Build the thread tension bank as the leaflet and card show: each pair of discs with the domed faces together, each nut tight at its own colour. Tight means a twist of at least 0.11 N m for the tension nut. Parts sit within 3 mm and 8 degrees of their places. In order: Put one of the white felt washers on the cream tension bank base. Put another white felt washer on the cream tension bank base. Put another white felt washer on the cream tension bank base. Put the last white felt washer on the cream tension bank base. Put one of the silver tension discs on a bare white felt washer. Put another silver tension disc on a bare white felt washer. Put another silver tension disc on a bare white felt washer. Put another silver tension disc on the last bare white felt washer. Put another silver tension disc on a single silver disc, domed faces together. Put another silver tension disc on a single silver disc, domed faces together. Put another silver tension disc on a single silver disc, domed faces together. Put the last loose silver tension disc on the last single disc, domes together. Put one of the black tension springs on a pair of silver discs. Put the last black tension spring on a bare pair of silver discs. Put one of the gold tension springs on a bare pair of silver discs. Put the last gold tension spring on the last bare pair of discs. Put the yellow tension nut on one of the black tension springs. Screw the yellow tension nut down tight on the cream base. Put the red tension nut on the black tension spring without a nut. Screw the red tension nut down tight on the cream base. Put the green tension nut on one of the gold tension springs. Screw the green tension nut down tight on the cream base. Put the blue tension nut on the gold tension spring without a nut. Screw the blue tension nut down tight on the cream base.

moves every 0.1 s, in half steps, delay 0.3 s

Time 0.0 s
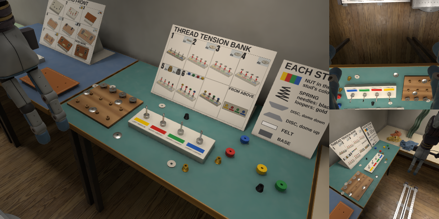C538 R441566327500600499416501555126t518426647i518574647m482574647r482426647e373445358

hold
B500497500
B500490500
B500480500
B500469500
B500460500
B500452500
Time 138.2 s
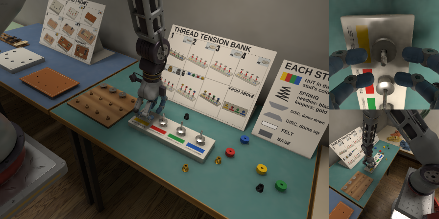C538 R495631409500600500554500584045t518471631i518532632m482525631r482475631e472480385

Ri500498499
Ri500497500
Ri500497500
Ri500497500
R500498500
R500486500
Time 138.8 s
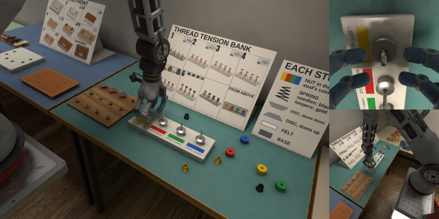C538 R495631409500600500554500584041t518473631i518530631m482527631r482473631e472480385

R498472500
R495454505
R488446517
R471452539
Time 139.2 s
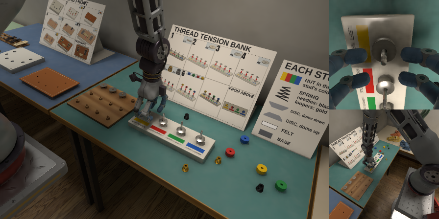C538 R495628409500600500554500584039t518473631i518528631m482527631r482473631e471478383

R454466563
R447480576
R445490578
R445500578
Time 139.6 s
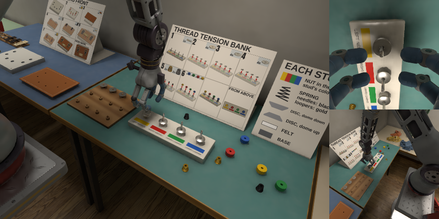C538 R491619415500600500554500584039t518473631i518528631m482527631r482473631e463471383

R445508578
R445518576
R450530569
R462540552
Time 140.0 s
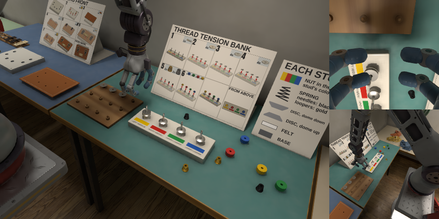C538 R479617431500600500554500584039t518473631i518528631m482527631r482473631e454474392

R476544533
R488538517
R495528507
R500516502
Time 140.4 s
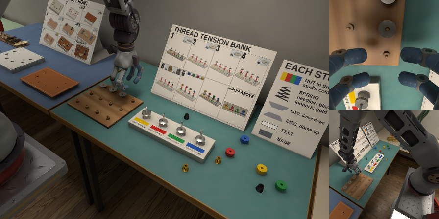C538 R469625445500600500554500584039t518473631i518528631m482527631r482473631e449482401

hold
hold
hold
R500508500
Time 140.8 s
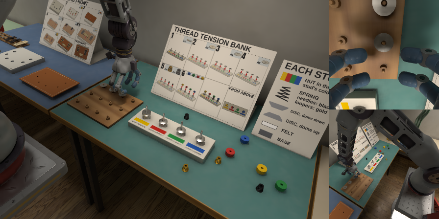C538 R468629446500600500554500584039t518473631i518528631m482527631r482473631e449485403

R500518500
R500530502
R500536500
R498534500
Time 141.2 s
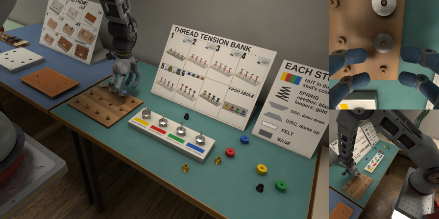C538 R468631446500600500554500584039t518473631i518528631m482527631r482473631e450486403

R500524500
R500514500
hold
hold
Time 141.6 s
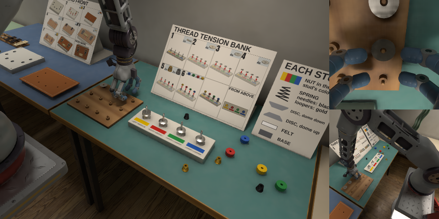C538 R468638446500600500554500584039t518473631i518528631m482527631r482473631e451491406

Rt500501500i500498500m500498500r500502500
Rt500504500i500495500m500495500r500505500
Rt500505500m500495500r500505500
Ri500495500m500495500r500505500
Rt500503500i500495500m500495500r500505500
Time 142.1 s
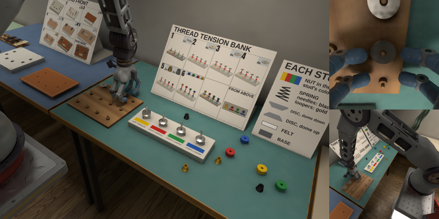C538 R468638446500600500554500584036t518474631i518526631m482525631r482474631e451491406

Rt500502500i500495500m500495500r500505500
Rt500503500i500495500m500495500r500505500
Rt500498500i500501500m500495500r500505500
Ri500501500m500495500r500505500
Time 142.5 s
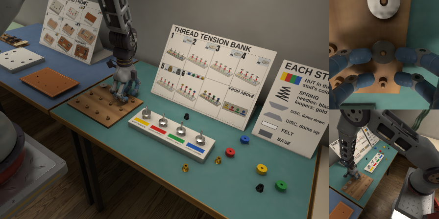C538 R468638446500600500554500584026t518478631i518520631m482518631r482481631e451491406

Rm500494500r500505500
Rm500494500r500505500
Rm500494500r500505500
Rm500494500r500505500
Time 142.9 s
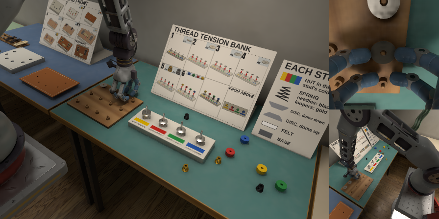C538 R468638446500600500554500584028t518476631i518521631m482513631r482486631e451491406

Rm500495500r500505500
Rt500503500i500499500m500499500r500503500
Rt500507498i500495498m500497497r500503497
Rt500508498i500493497m500494496r500505496
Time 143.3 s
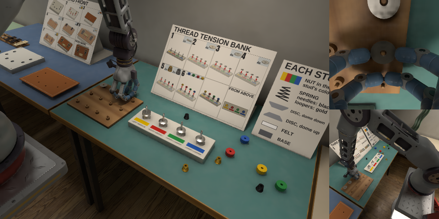C538 R468638446500600500554500584029t518476631i518521631m482506632r482492631e451491406

hold
Ri500493498r500505498
hold
R500494500
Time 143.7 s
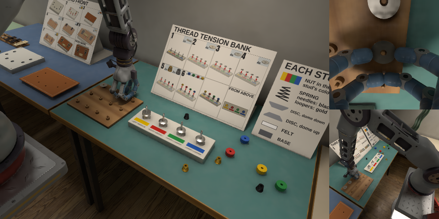C538 R468638446500600500554500584025t518479631i518520631m482505630r482493630e451491406

R500486500
R500470500
R504456496
R514444485
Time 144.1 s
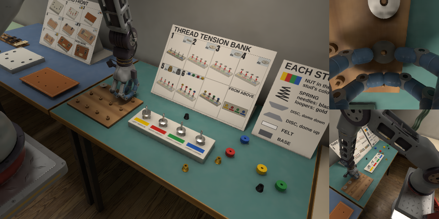C538 R468636446500600500554500584025t518480631i518521631m482505630r482493630e451490406

R525440473
R539446456
R553458442
R560472434
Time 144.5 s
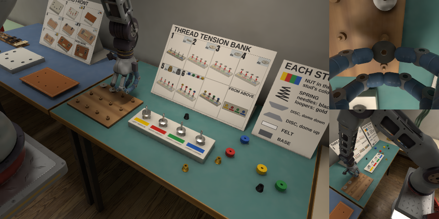C538 R472624442500600500554500584025t518480631i518521631m482505630r482493630e451481400

R560482431
R562492431
R562496431
R562500431
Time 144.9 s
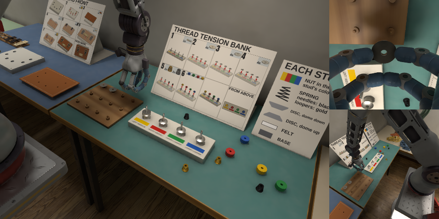C538 R483619430500600500554500584025t518480631i518521631m482505630r482493630e458474390

R563500429
R562500431
R560498434
R551500443
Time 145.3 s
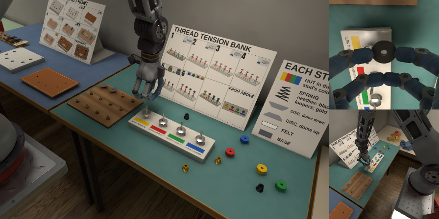C538 R498619413500600500554500584025t518480631i518521631m482505630r482493630e467473381

R542500454
R528500467
R519500478
R509500489
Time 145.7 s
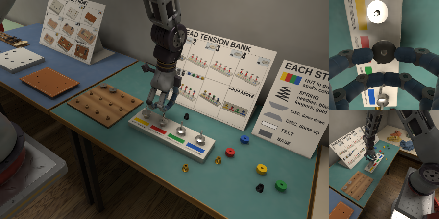C538 R508619402500600500554500584025t518480631i518521631m482505630r482493630e475472374

hold
hold
hold
R500506498
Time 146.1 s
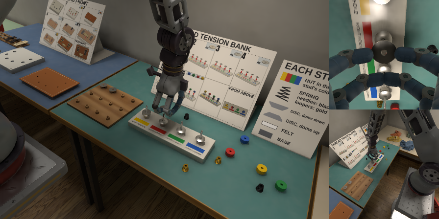C538 R510619400500600500554500584025t518480631i518521631m482505630r482493630e476472372

R500514498
R498516498
R498514500
R500514500
R502514500
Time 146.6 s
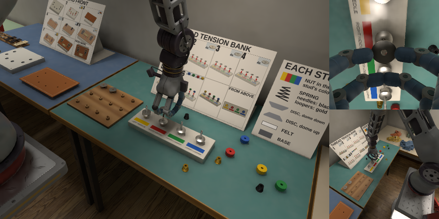C538 R510621399500600500554500584025t518480631i518521631m482505630r482493630e477474373

R500516500
R500520500
R500526500
R500530500
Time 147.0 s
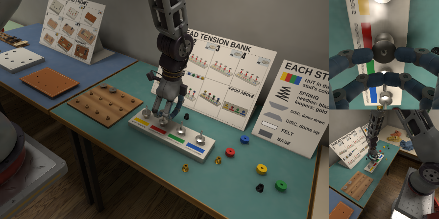C538 R510624399500600500554500584025t518480631i518521631m482505630r482493630e479476374

R500526500
R500518500t500504498i500494497m500496498r500504498
R500508500t500501499i500498499m500499499r500501499
Rt500499500i500501500m500501500r500499500
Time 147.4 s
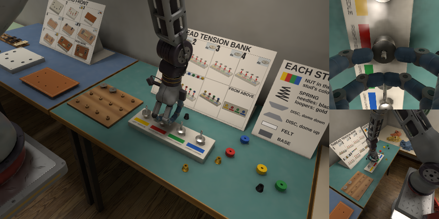C538 R510629399500600500554500584025t518480631i518521631m482505630r482493630e481480376

hold
Rt500499500i500502500m500501500r500499500
Rt500498500i500503500m500505500r500495500
Rt500496500i500506500m500512500r500488500
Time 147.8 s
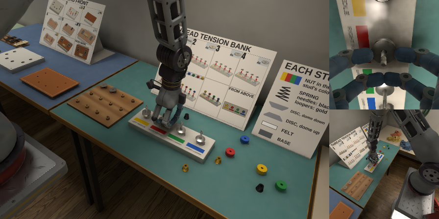C538 R510631399500600500554500584026t518479631i518521631m482507631r482492630e481481376

Rt500494500i500508499m500517500r500485500
Rt500492500i500509501m500516500r500485500
Rt500495499i500506499
Rt500499499i500502499
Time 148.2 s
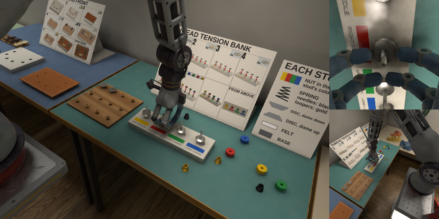C538 R510631399500600500554500584033t518476631i518525631m482514631r482485630e481481376

Rt500502500i500499499
Ri500498500
Ri500497500
Ri500497500
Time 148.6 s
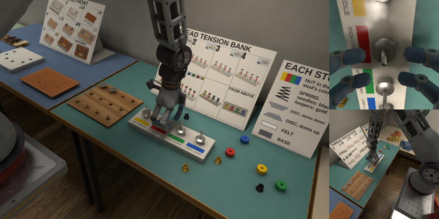C538 R510631399500600500554500584045t518471630i518532631m482527631r482473630e481481376

hold
hold
R500486500
R500470502
R493454505
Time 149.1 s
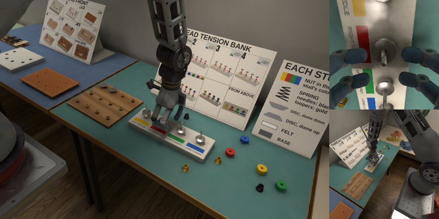C538 R510631399500600500554500584040t518473631i518528631m482527631r482473630e481481376

R484448514
R466454536
R447468554
R436482567
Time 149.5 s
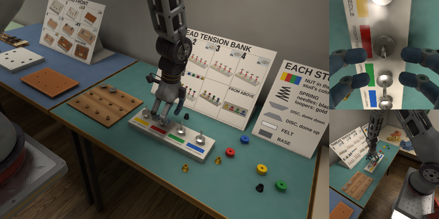C538 R508622401500600500554500584040t518473631i518528631m482527631r482473630e477475374

R434488569
R434494569
R434498569
R434500569
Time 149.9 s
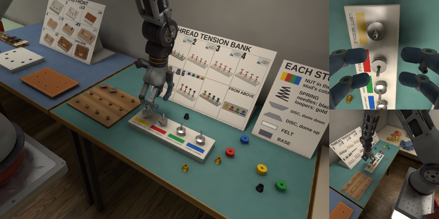C538 R494617416500600500554500584040t518473631i518528631m482527631r482473630e466471380

R434500569
R434500569
R433502571
R434506569
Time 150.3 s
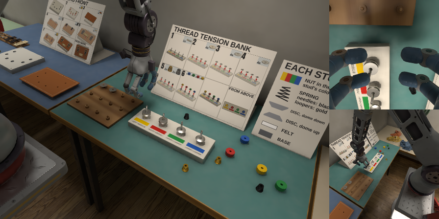C538 R482617428500600500554500584040t518473631i518528631m482527631r482473630e457472389

R434512567
R438520565
R442528562
R454536547
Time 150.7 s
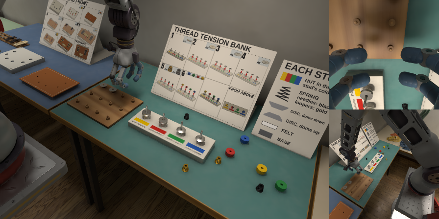C538 R467618443500600500554500584040t518473631i518528631m482527631r482473630e447476397

R468542531
R484536516
R493528507
R500514502
